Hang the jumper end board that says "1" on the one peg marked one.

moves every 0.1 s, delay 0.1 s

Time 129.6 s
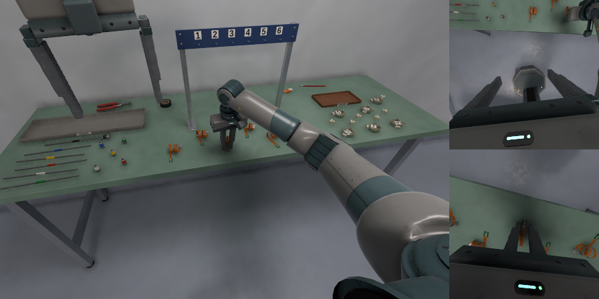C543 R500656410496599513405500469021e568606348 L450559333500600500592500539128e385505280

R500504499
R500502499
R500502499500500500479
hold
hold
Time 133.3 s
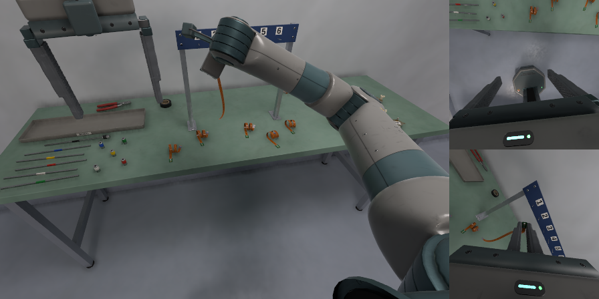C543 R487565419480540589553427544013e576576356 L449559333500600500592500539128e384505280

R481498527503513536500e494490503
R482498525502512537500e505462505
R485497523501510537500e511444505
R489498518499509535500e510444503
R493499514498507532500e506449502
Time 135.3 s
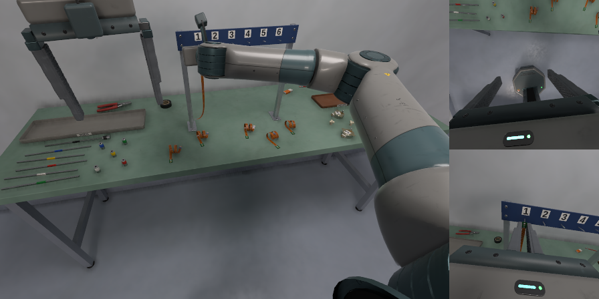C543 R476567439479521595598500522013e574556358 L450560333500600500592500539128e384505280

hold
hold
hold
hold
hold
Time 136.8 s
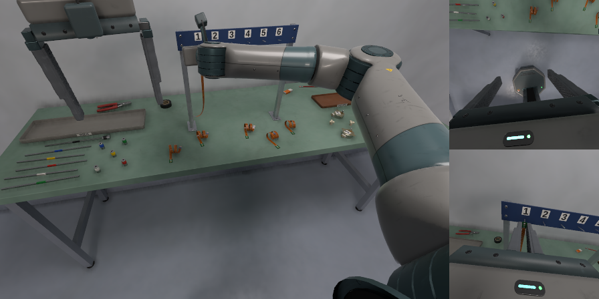C543 R476567439479521595598500522013e574554358 L450560333500600500592500539128e384505280

hold
hold
hold
hold
hold
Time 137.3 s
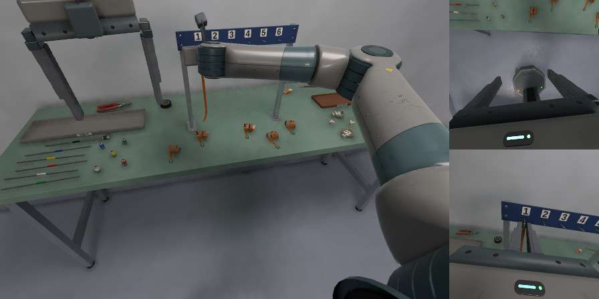C543 R476567439479521595598500522013e574554358 L450560333500600500592500539128e384505280

hold
hold
hold
hold
hold
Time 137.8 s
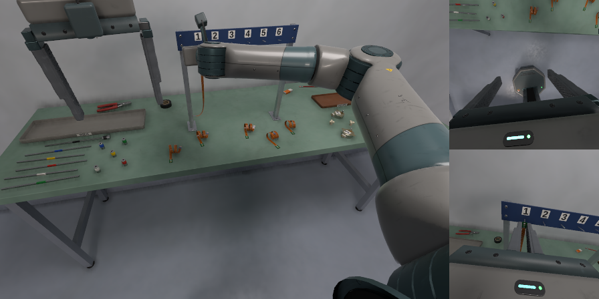C543 R476567439479521595598500522013e574554358 L450560333500600500592500539128e384505280

hold
hold
hold
hold
hold
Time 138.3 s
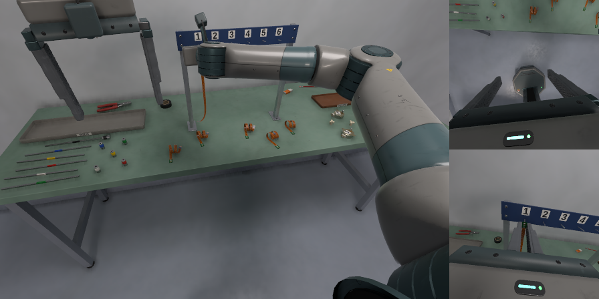C543 R476567439479521595598500522013e574554358 L450560333500600500592500539128e384505280

hold
hold
hold
hold
hold
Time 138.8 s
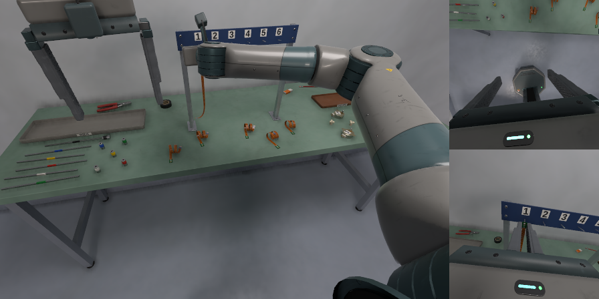C543 R476567439479521595598500522013e574554358 L450560333500600500592500539128e384505280

R499499501
R499500504
R498501505
R498500504
R498499503
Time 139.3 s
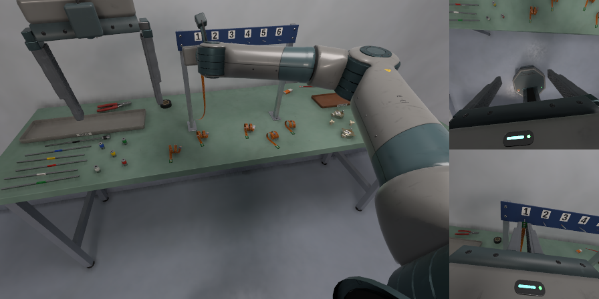C543 R476568440479522595598500522013e574554358 L450560333500600500592500539128e384505280

R499499503e495498501
R499499504
R499499504
R499499505
R498500506
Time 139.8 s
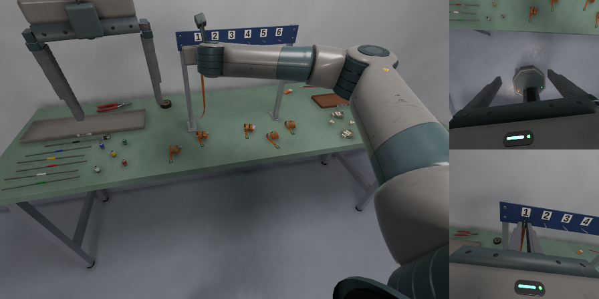C543 R476568443479521595598500522013e573554358 L450560333500600500592500539128e384505280

R498500507
R498500506
R498499505
R498499503
hold
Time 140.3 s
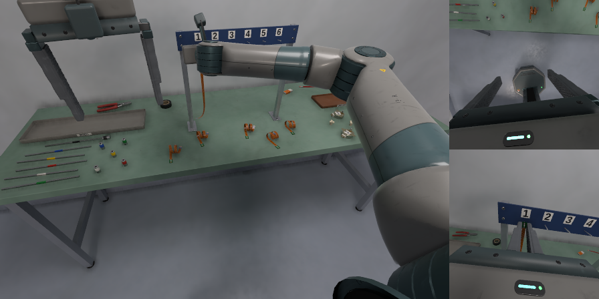C543 R475568446479522595598500522013e571554359 L450560333500600500592500539128e384505280

R499499500
hold
hold
hold
hold
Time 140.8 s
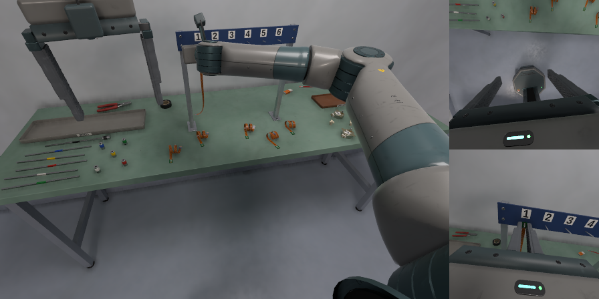C543 R475569447479521595598500522013e571554359 L450560333500600500592500539128e384505280

R500498498
hold
hold
R500498498500500500519
hold
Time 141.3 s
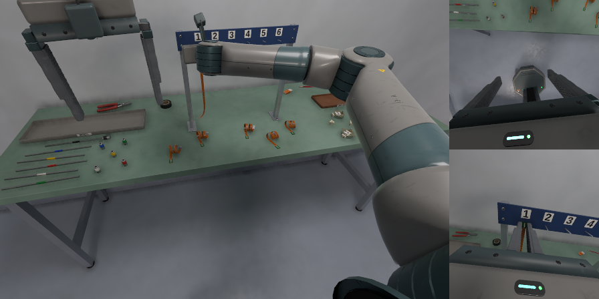C543 R475568446479521595598500522013e571554359 L450560333500600500592500539128e384505280

hold
hold
R499499498500500500508
R500498494
R502497487500500500516
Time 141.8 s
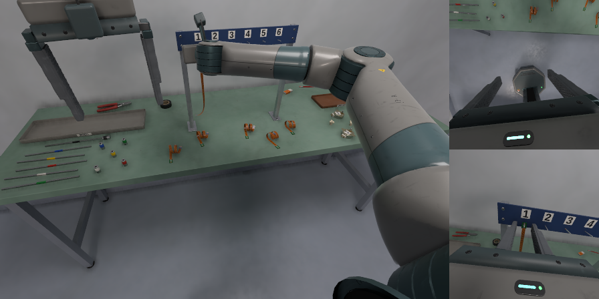C543 R475568446479522595598500522040e571554359 L450560333500600500592500539128e384505280

R505494475e508495498
R508492464500500500516
R510490452
R511490445500501500508
R510490446e511494497
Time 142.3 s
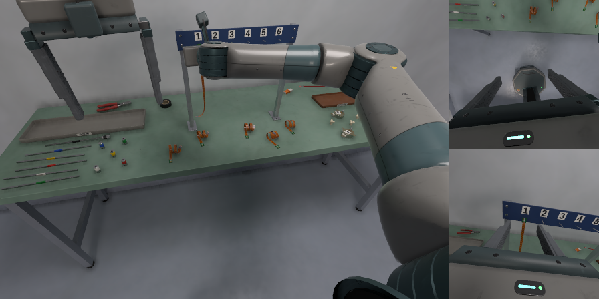C543 R478566433479522595598500522080e576552358 L450559333500600500592500539128e384505280

R509491454e508494498
R506494470500500499500e505493498
R503496484e502497499
hold
hold
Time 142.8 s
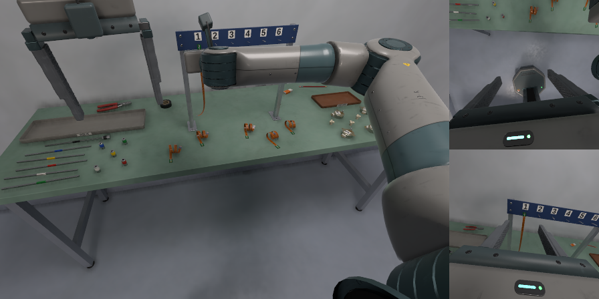C543 R481563419479521595598500522080e580549357 L449559333500600500592500539128e384505280

hold
hold
hold
hold
hold
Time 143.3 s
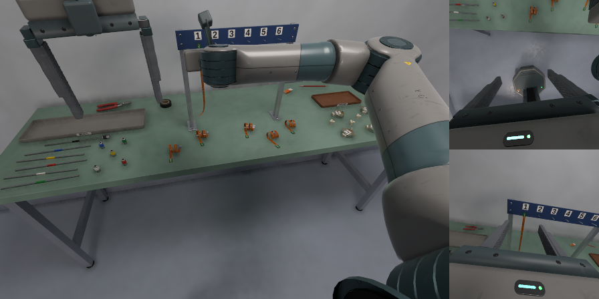C543 R481563419479522595598499522080e580549356 L450559333500600500592500539128e385505280

R499499498
hold
hold
hold
hold
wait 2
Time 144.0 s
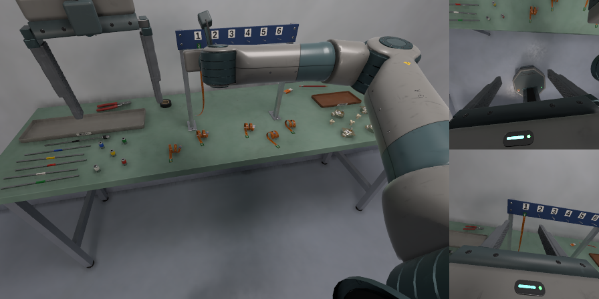C543 R481563419479522595598499522080e579549356 L450559333500600500592500539128e385505280

hold
hold
hold
hold
hold
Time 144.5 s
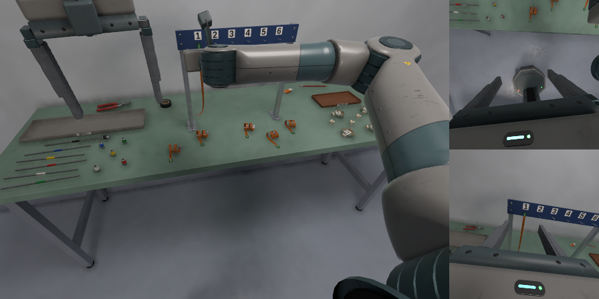C543 R481563419479522595598499522080e579549356 L450559333500600500592500539128e385505280

hold
hold
hold
hold
hold
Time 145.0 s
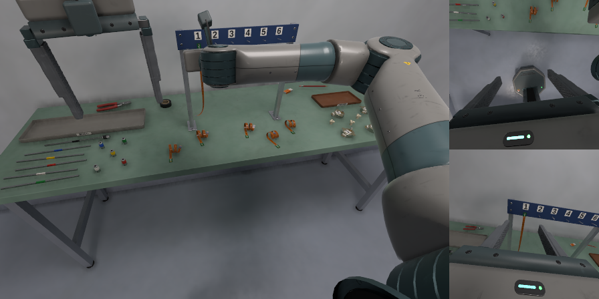C543 R481563419479522595598499522080e579549356 L450559333500600500592500539128e385505280

done
